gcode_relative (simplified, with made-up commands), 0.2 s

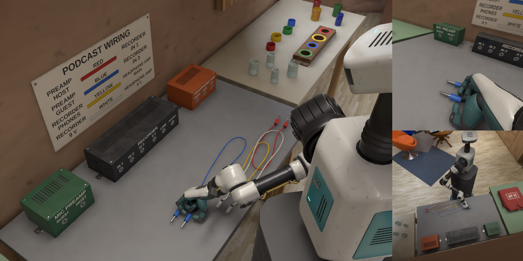R 290 -333 5, 27 34 -90, 78 -62 0, 12, tips 17 28 106, 18 66 108, 6 43 74, -10 40 66, -21 39 59. Base. Camera 380 432 1106, -11 -73 -67, -99 15 0

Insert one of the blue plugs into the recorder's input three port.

G91 G1 X-3.8 Y2.7 Z-1.0 A0.0 B0.0 C0.0 S12.6
